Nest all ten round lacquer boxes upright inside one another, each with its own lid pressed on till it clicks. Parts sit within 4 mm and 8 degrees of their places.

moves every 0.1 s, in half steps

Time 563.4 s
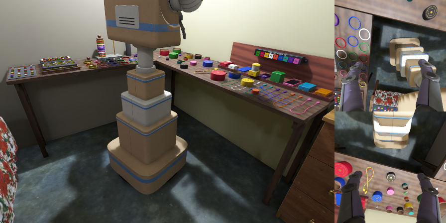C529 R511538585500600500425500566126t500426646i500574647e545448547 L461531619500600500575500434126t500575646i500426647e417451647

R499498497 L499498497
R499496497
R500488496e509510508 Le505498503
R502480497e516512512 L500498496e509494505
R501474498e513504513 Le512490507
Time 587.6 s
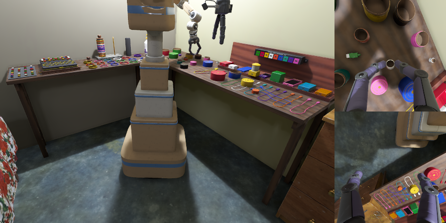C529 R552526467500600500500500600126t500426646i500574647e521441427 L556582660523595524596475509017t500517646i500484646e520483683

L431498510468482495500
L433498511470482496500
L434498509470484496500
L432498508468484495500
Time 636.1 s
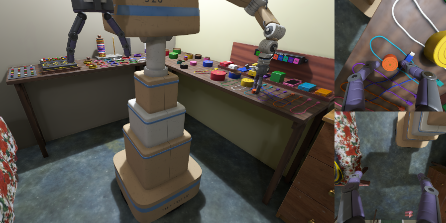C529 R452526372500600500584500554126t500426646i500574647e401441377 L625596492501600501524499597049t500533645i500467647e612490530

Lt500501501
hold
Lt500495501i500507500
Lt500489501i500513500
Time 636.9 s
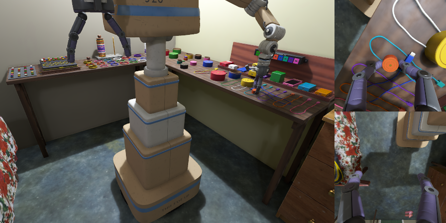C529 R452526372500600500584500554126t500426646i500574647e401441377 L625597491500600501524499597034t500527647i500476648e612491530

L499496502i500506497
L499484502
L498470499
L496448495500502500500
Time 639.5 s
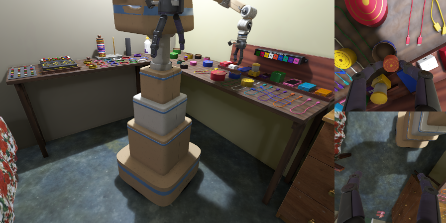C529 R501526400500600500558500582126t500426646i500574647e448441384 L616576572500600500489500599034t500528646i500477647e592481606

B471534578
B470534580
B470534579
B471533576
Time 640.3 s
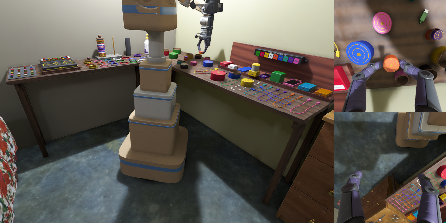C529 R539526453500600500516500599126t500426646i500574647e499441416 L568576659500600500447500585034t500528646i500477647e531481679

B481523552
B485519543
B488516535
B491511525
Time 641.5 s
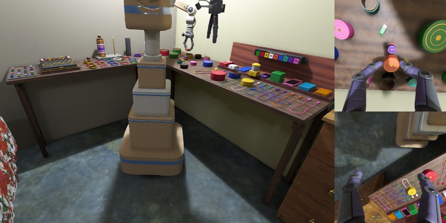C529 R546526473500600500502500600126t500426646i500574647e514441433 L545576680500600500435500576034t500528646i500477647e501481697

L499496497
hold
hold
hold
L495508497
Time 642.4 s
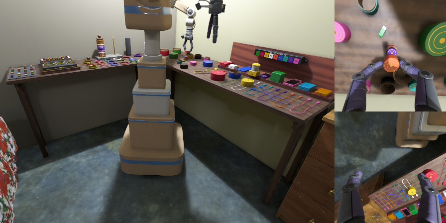C529 R546526473500600500502500600126t500426646i500574647e514441433 L543581679499600500435499576034t500528646i500477647e502484696

L485522491
L488522493
L491520495502500501500
L495518497
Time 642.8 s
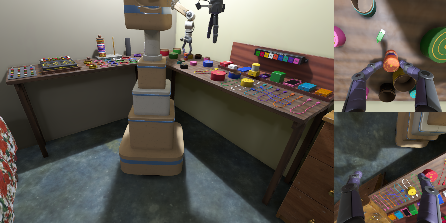C529 R546526473500600500502500600126t500426646i500574647e514441433 L541587678498600502435497576034t500528646i500477647e503486695

L497516498
L498512499
L498508499
L497506501
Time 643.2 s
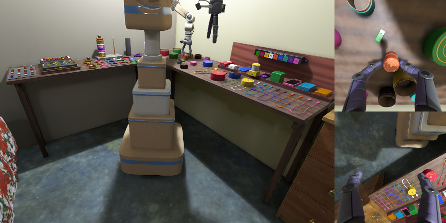C529 R546526473500600500502500600126t500426646i500574647e514441433 L541590678498600502435497576034t500528646i500477647e503488695

L498504499
L498504499
L498504499
hold
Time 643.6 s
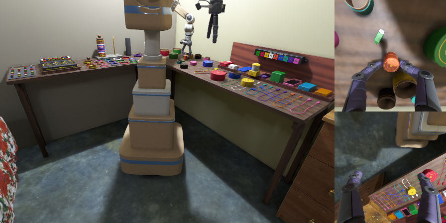C529 R546526473500600500502500600126t500426646i500574647e514441433 L541592678498600502435497576034t500528646i500477647e504489694

hold
hold
L498502499t500490497i500513497
L498506499t500481493i500525490
L498508499t500472489i500537482
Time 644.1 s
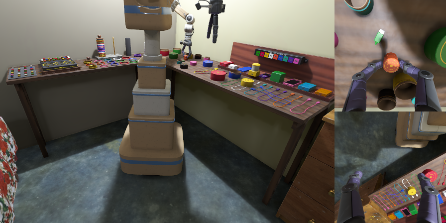C529 R546526473500600500502500600126t500426646i500574647e514441433 L541593678498600502435497576032t500526646i500478646e504489694

L498510499t500473489i500538481
L498512499i500537482
L498514499
Lt500473489
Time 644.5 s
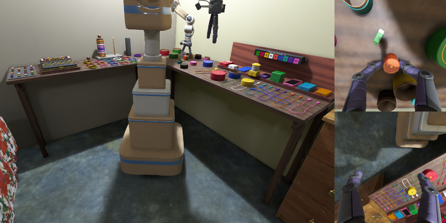C529 R546526472500600500502500600126t500426646i500574647e514441433 L541594678498600503435497576031t500526645i500479645e504490694

hold
hold
L498498499t500479492i500529488
L498486499t500484495i500521493
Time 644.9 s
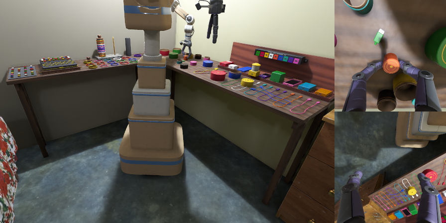C529 R546526473500600500502500600126t500426646i500574647e514441433 L541593678498600502435497576031t500526645i500478646e504490694

L498464496t500488497i500516496
L492444490t500492498i500511497
L479442469t500498500i500504500
L469448446i500504499
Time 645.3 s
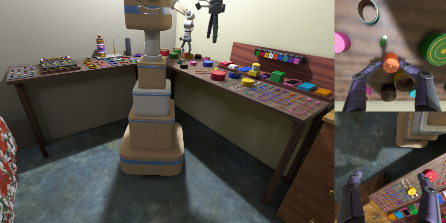C529 R546526473500600500502500600126t500426646i500574647e514441433 L538583673499600503435497576034t500527646i500477647e502485696

L461466429500500500500
L455480419
L456490422
L459496428
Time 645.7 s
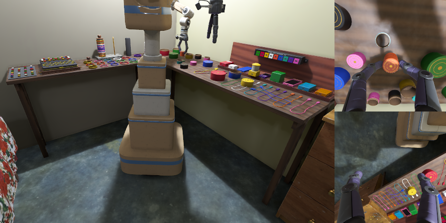C529 R546526473500600500502500600126t500426646i500574647e514441433 L529579656499600503435497576034t500527646i500476647e503487695

L466500440e530520481
L472504453e530514481
L483508471e523510486
L490508482e515508490
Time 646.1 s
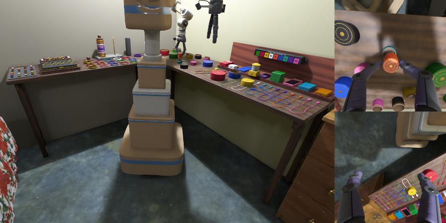C529 R546526473500600500502500600126t500426646i500574647e514441433 L525581648498600503435497576034t500527646i500476647e509490692

L494504491e508504495
hold
hold
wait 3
L499498502
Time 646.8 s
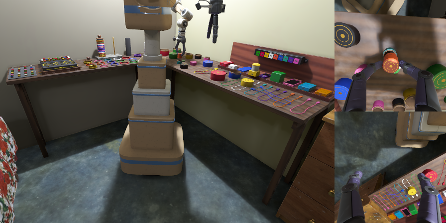C529 R546526473500600500502500600126t500426646i500574647e514441433 L524581647498600502435497576034t500527646i500476647e510491691

hold
L497498501
hold
hold
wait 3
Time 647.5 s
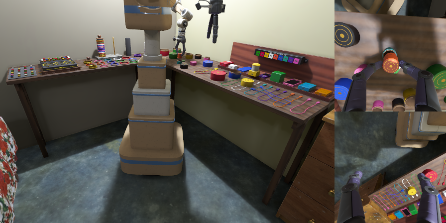C529 R546526473500600500502500600126t500426646i500574647e514441433 L524581647498600502435497576034t500527646i500476647e509491691

L498512499498500496500
L499524497497500493500
L500520500
L500516500
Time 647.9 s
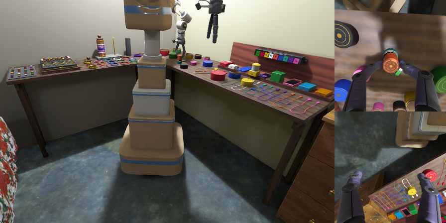C529 R546526473500600500502500600126t500426646i500574647e514441433 L525585647501600501435500576034t500527646i500476647e508492692

L498522499498500499500
L497528498
L498522499
L497512501
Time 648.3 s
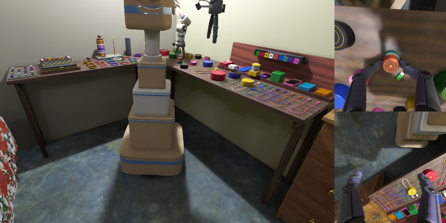C529 R546526473500600500502500600126t500426646i500574647e514441433 L525591647501600500435500576034t500527646i500476647e507495691

hold
hold
L498498499
hold
Lt500498499i500504499
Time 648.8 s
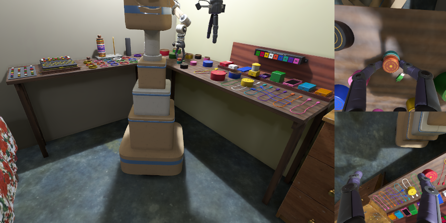C529 R546526473500600500502500600126t500426646i500574647e514441433 L525592647501600500435501576034t500527646i500476647e507495691

L497500501t500499500i500501500
L497500501500498500500t500501500i500499500
Lt500503500i500497500
Lt500505500i500495500
L498496499t500512500i500485500
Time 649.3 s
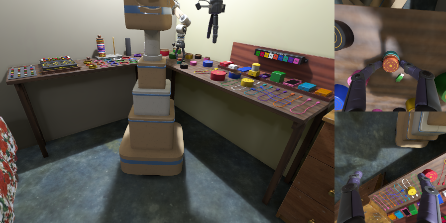C529 R546526473500600500502500600126t500426646i500574647e514441433 L525592647501600500435500576040t500530646i500474647e506495691

L498490499t500508500i500487499
L500480500t500504500i500492500
L501472503501502498500
L508466521i500501500
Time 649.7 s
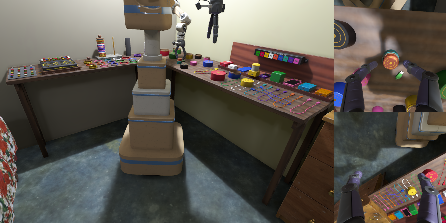C529 R546526473500600500502500600126t500426646i500574647e514441433 L525588647502600501435501576059t500538646i500462647e507493692

L517466545502500497500
L527472570503500495500
L536484587505500496500
L539490594505500496500
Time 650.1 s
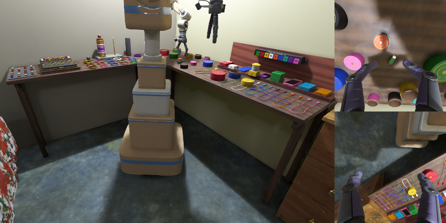C529 R546526473500600500502500600126t500426646i500574647e514441433 L531583661504600503435501576058t500538646i500463647e500485696

L540494597506500494500
L540496597506500494500
L536496595506500494500
L538496596504500493500
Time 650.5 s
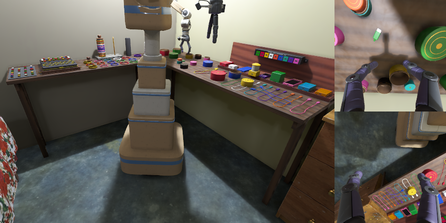C529 R546526473500600500502500600126t500426646i500574647e514441433 L540583683508599507435500576058t500538646i500463647e495481699

L540496597505500491500
L539496594507500492500
L537496593506500494500
L537500590506500494500
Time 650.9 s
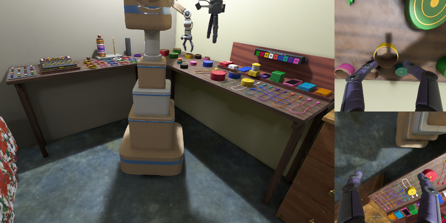C529 R546526473500600500502500600126t500426646i500574647e514441433 L549582704512599510435501576058t500538646i500463647e496481699

L534504584506500494500
L528512566506500494500
L521518550505500496500
L510520530e530514485
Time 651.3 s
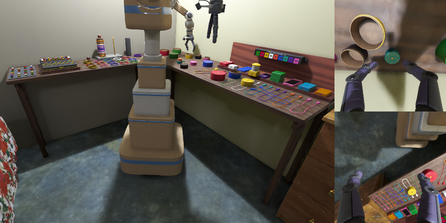C529 R546526473500600500502500600126t500426646i500574647e514441433 L555586720516598512436501577058t500538646i500463647e502485696

L504516512e521510489
L501506503
hold
hold
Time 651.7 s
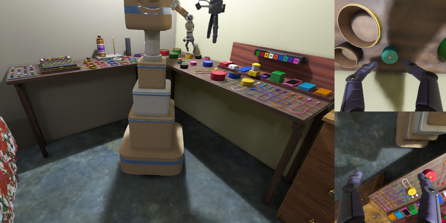C529 R546526473500600500502500600126t500426646i500574647e514441433 L556588722516598513436500577058t500538646i500463647e504487695

hold
hold
hold
L498496496
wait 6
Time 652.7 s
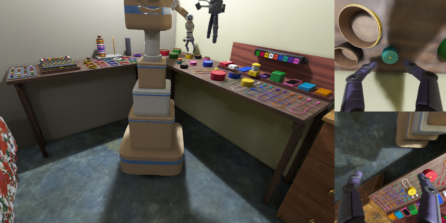C529 R546526473500600500502500600126t500426646i500574647e514441433 L556588722516598513436500576058t500538646i500463647e504487695

L498510496501500498500
L498524496
L497528498
L498526499
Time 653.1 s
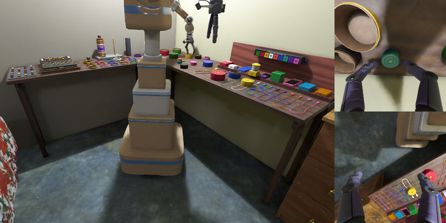C529 R546526473500600500502500600126t500426646i500574647e514441433 L556593721516598513436501576058t500538646i500463647e505490694

L498520499
L498510496
L499502497
hold
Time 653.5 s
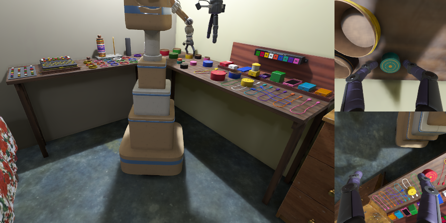C529 R546526473500600500502500600126t500426646i500574647e514441433 L556597721516598513436500576058t500538646i500463647e507492692

hold
hold
Lt500488500i500512500
L497496498
Lt500488500i500512500
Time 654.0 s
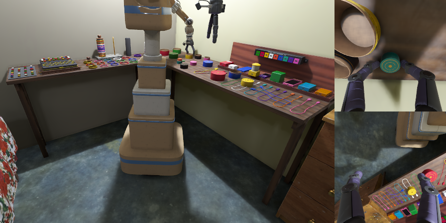C529 R546526473500600500502500600126t500426646i500574647e514441433 L556597721516598513436500576044t500530646i500469647e507492692

Lt500499499i500502499
Lt500498499i500505499
Li500505498
L499490497
L498476499t500497499
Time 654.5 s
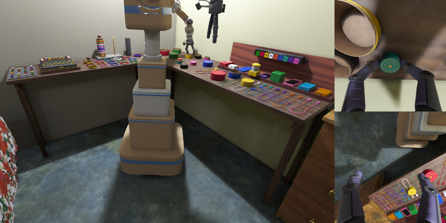C529 R546526473500600500502500600126t500426646i500574647e514441433 L556595721516598513436500576044t500530646i500470647e507492692

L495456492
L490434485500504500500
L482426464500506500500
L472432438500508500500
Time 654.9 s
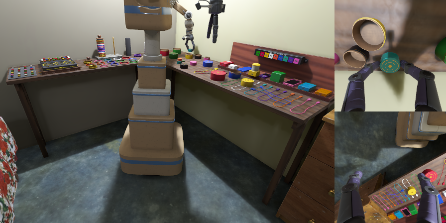C529 R546526473500600500502500600126t500426646i500574647e514441433 L554582716517598513438500578044t500530646i500470646e499483697

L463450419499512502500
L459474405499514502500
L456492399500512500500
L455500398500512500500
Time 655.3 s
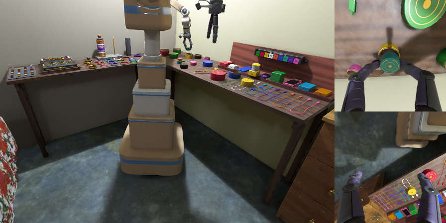C529 R546526473500600500502500600126t500426646i500574647e514441433 L545578695518598513446499584044t500530646i500470646e491476700

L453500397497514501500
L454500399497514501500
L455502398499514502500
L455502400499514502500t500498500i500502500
